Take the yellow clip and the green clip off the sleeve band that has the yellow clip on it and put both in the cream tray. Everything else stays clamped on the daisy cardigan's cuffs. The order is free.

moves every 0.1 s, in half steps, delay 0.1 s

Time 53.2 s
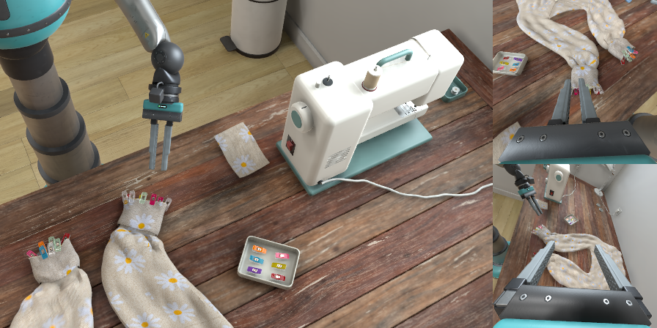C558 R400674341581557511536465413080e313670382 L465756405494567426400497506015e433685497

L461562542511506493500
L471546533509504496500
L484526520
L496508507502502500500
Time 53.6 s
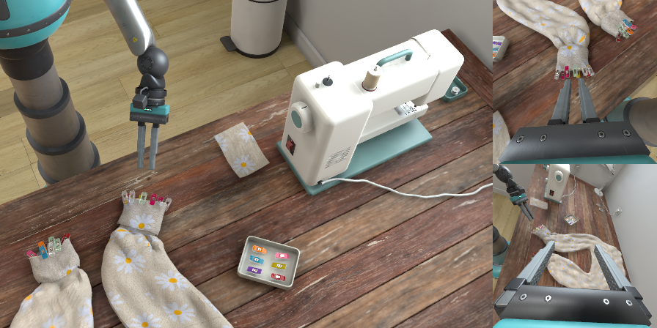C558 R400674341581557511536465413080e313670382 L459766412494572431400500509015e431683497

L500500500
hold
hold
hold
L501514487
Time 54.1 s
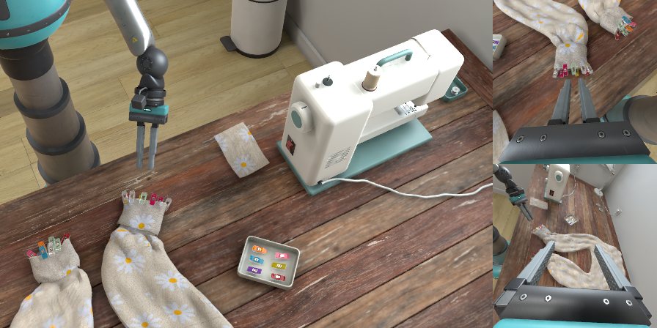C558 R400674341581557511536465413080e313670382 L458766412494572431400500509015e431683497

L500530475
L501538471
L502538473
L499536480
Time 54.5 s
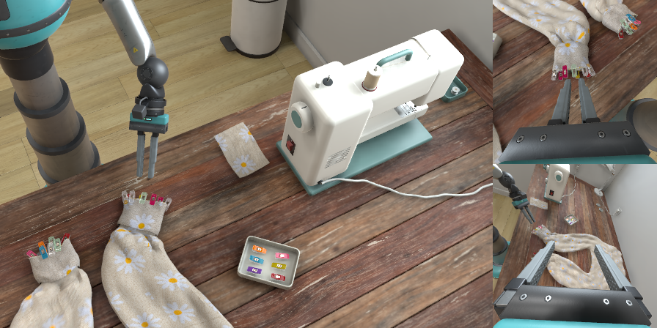C558 R400674341581557511536465413080e313670382 L459773407493572431400500509015e433690492

L499530486
L499516494
L500506498
hold
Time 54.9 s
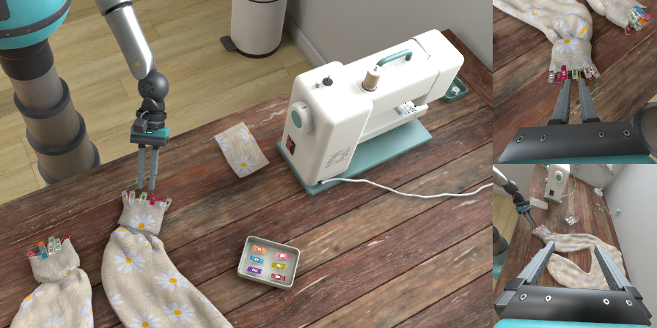C558 R400674341581557511536465413080e313670382 L459778405493572431400500509015e434692490

hold
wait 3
L498500492
L496500482500502500500
L497500478
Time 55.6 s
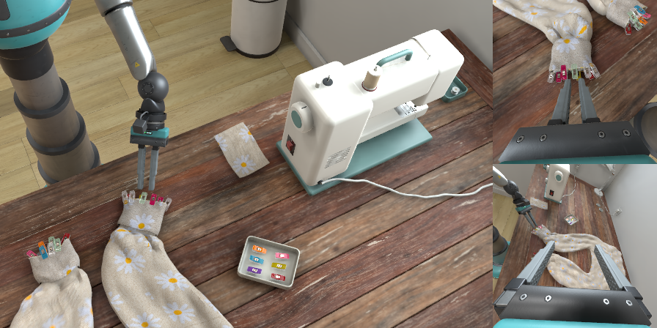C558 R400674341581557511536465413080e313670382 L458778404493572431400500509015e434693489

L497500480
hold
L499500496
hold
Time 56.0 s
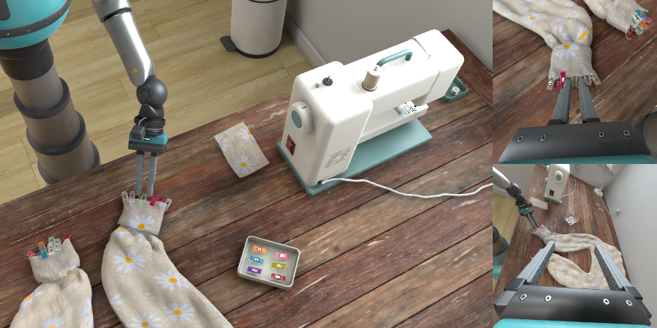C558 R400674341581557511536465413080e313670382 L458778401493572431401500510015e433694487

hold
hold
hold
L500500500500500500494
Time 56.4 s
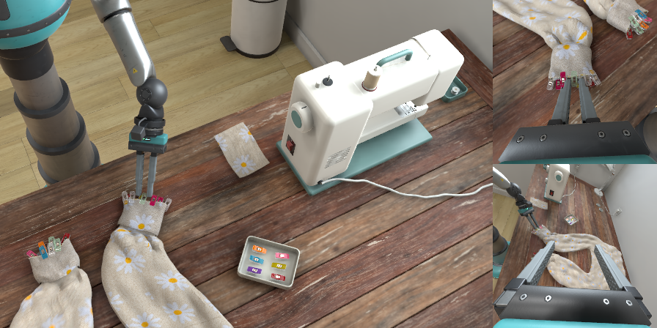C558 R400674341581557511536465413080e313670382 L458778400493572431401500510015e433694487

hold
L502500500
hold
L500500500500500500497
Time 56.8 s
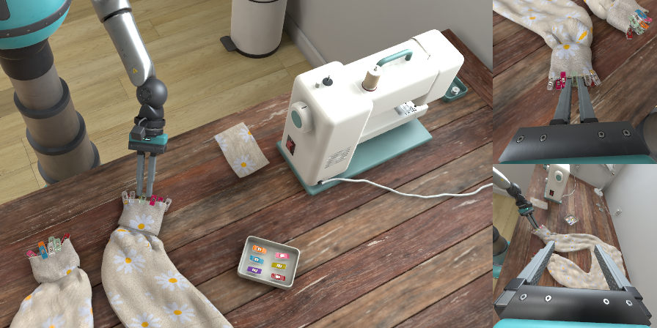C558 R400674341581557511536465413080e313670382 L458778400493572431401500510011e434694487

L500500500500500500497
L500500500500500500497
hold
hold
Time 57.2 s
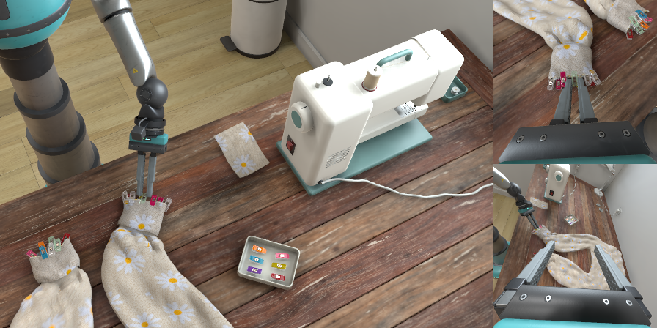C558 R400674341581557511536465413080e313670382 L458778400493572431401500510011e434694487

hold
L500502508
L502504518
L503506522
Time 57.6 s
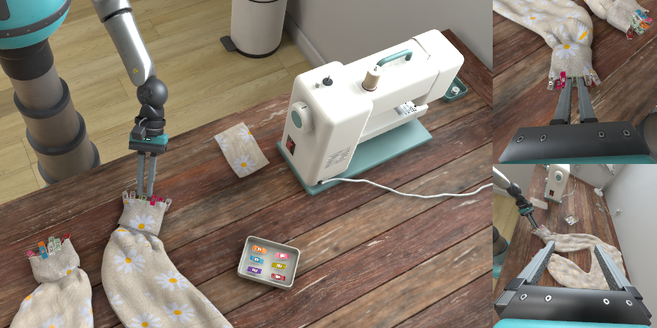C558 R400674341581557511536465413080e313670382 L458778402493572431401500510011e434694488

L503508520
L501510512
L499512506
L500512502
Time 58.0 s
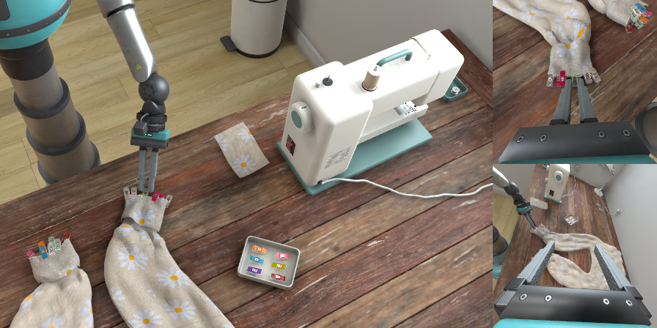C558 R400674341581557511536465413080e313670382 L459780405493572431401500510011e436693489

L499516504
L500514508
L500510516e496498501
L501510522e495496503
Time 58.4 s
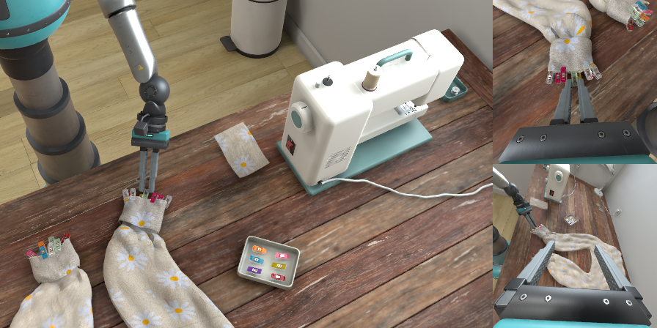C558 R400674341581557511536465413080e313670382 L459781405493571430401500510011e436693489

L502510524
L502508524
L502508524
L502508516
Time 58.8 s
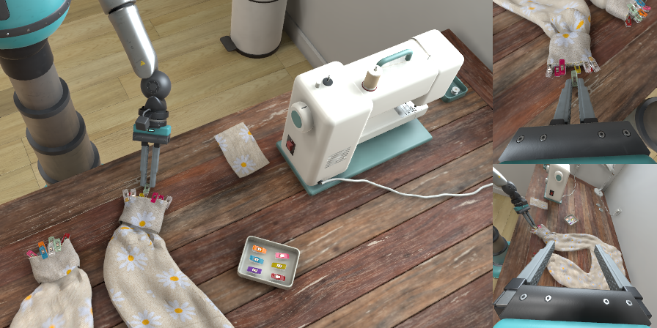C558 R400674341581557511536465413080e313670382 L459781410493571430401500510011e436691491

hold
hold
hold
L501484504
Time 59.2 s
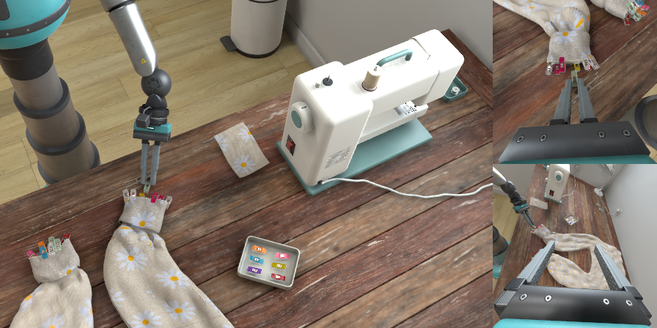C558 R400674341581557511536465413080e313670382 L459781410493571430401500510011e436691491

L502456500
L507432488502496500500
L520426481500494500500
L547440462500492500500
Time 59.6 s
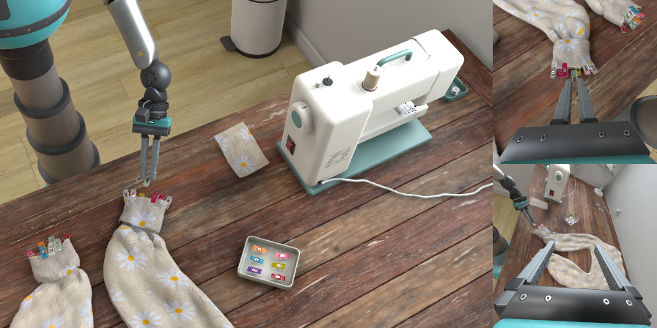C558 R400674341581557511536465413080e313670382 L460771409494572431400500509011e433687495

L572462446500488500500
L586480437500486500500
L588492436500488500500
L590498436500488500500e544550441
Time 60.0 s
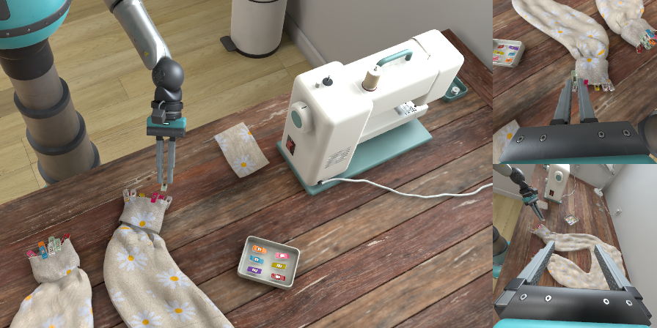C558 R400674341581557511536465413080e313670382 L476763398500572431400500500011e440695487

L590498436500488500500
L588498436500486500500
L588498436500486498500
L588500436500488498500
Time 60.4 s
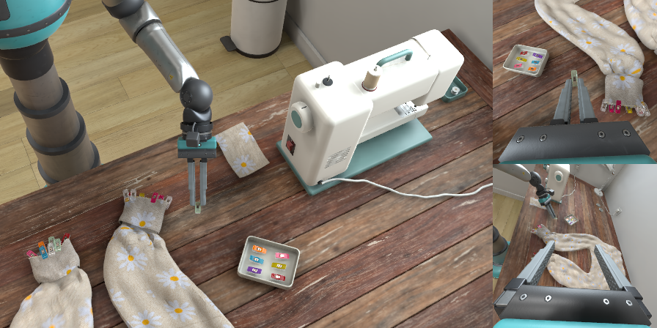C558 R400674341581557511536465413080e313670382 L495763384506572431400500491011e450704473

L588500436500488500500
L588500436500486500500
L588500436500486500500
L586510439502488500500
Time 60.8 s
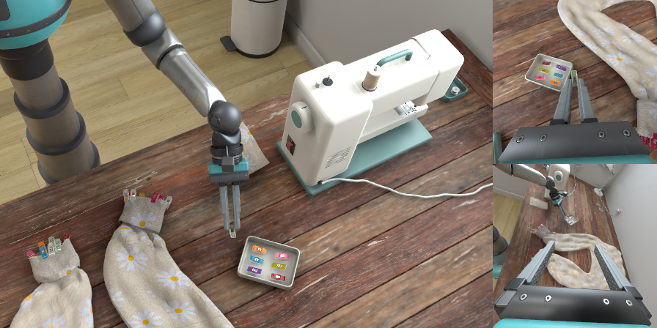C558 R400674341581557510536465413080e313670382 L513763371512572431402499482011e463707458

L581522444501488498500e548498417
L558542460500492498500e535496428
L531558476
L512558491
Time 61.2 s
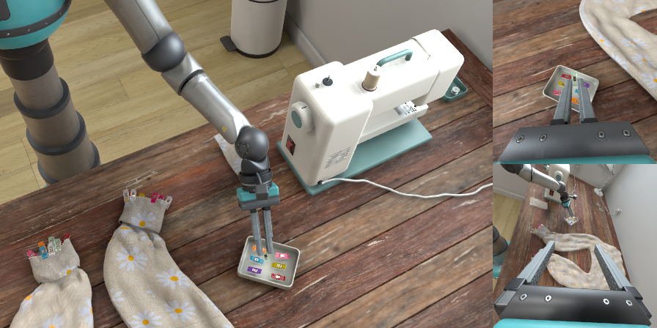C558 R400674341581557510535465413080e313670382 L528770360517572432403500476011e472706443

L504546499
L499526502
hold
hold
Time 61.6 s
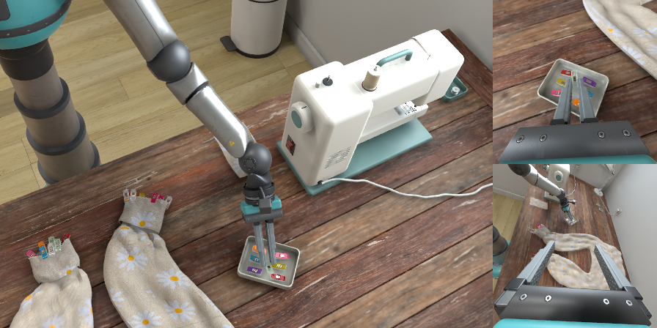C558 R400674341581557511536465413080e313670382 L529778360517572432403500476011e473705440

L500502500500500500506
hold
L500500500
hold
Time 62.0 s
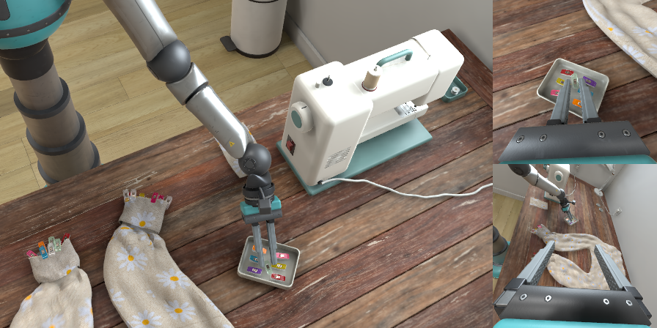C558 R400674341581557511536465413080e313670382 L529778359517572432403500476017e473705439

hold
hold
L500476500
L497452503
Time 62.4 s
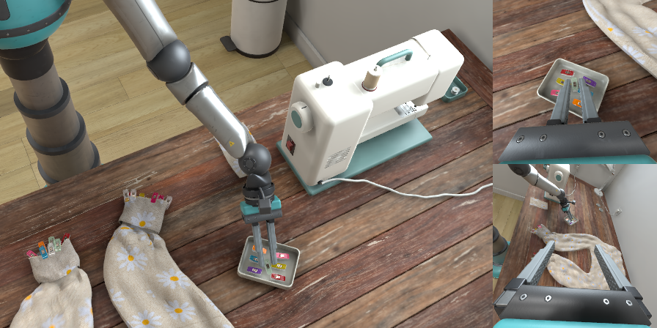C558 R400674341581557511536465413080e313670382 L529776360517572432403500476017e473705441

L481438515500502500500
L462440529500504502500e468510557
L441456545500508500500e454508566
L425476557500510500500
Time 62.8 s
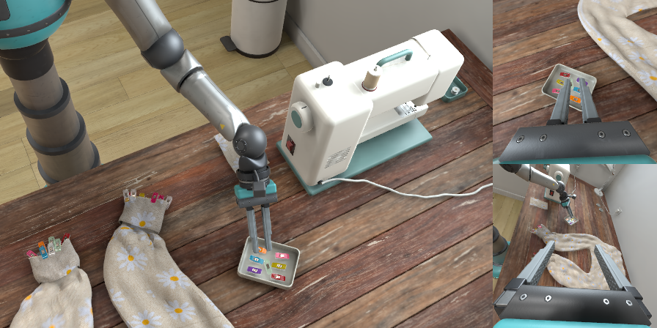C558 R400674341581557511536465413080e314670382 L522764365515572432402500479017e466707453

L416492563500512500500
L415500565500512500500
L414502563498512500500
L414502563498512500500
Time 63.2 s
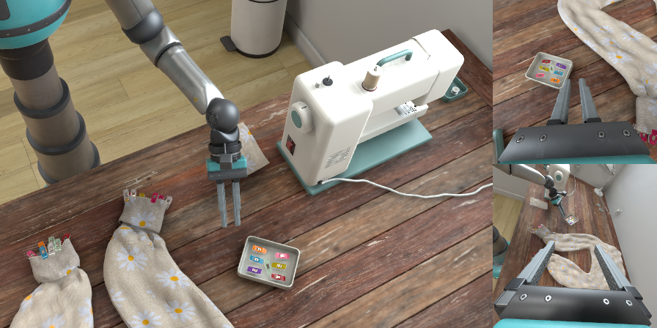C558 R400674341581557511536465413080e314670382 L504763379510572431401500487017e454705469

L414502563500512500500
L415502565500512502500e443470563
L415500565500512502500e444464560
L414500563500512500500
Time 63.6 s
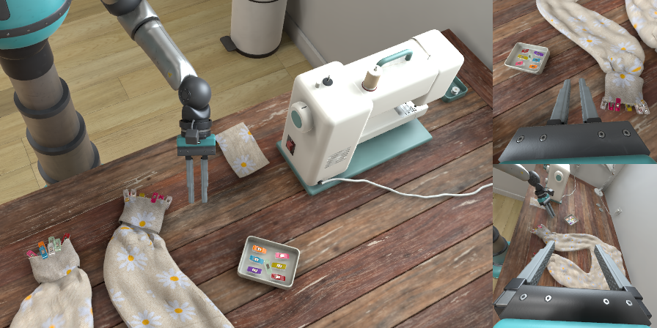C558 R400674341581557511536465413080e314670382 L485763393504572431400500495017e442698483

L414502563500510500500
L414506563498510500500
L414514561498512500500
L420526554500512502500
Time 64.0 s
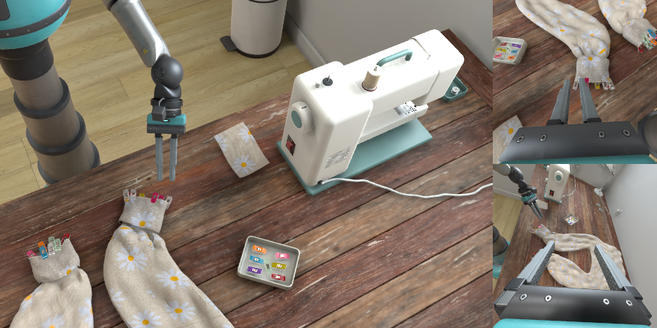C558 R400674341581557511536465413080e314670382 L467764406499572430400501503017e433688494

L443546528500508502500
L467562501500504500500
L487558489
L495542489
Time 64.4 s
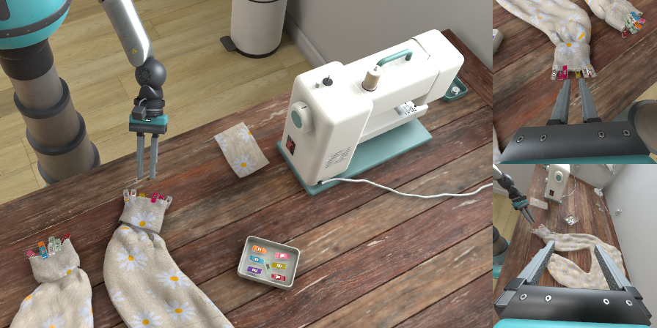C558 R400674341581557511536465413080e313670382 L458775409496572430400500506017e433689493

L501522494
hold
hold
hold
hold
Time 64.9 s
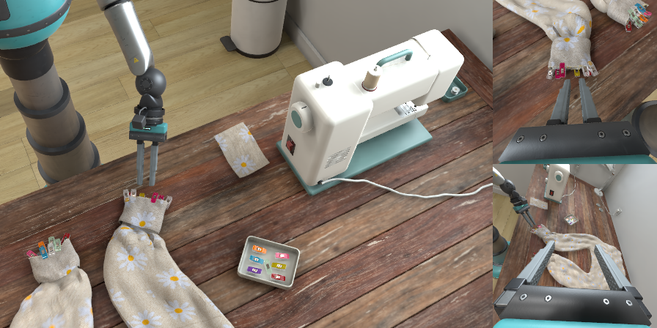C558 R400674341581557511536465413080e313670382 L458778408496572431400500506017e434690492

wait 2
L500502490500500500492
L498504482
L499502478
L499502480
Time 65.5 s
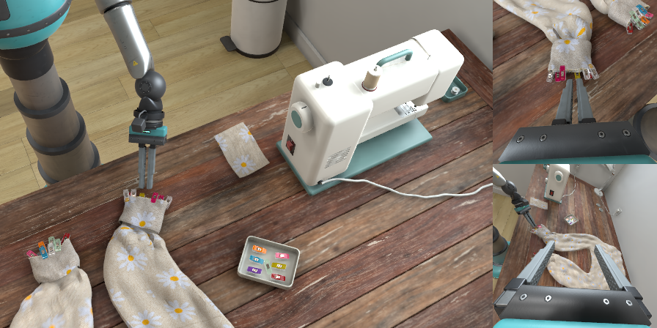C558 R400674341581557511536465413080e313670382 L458779405496572431400500506007e434692490

L499500480
L498500482
L499500488
hold
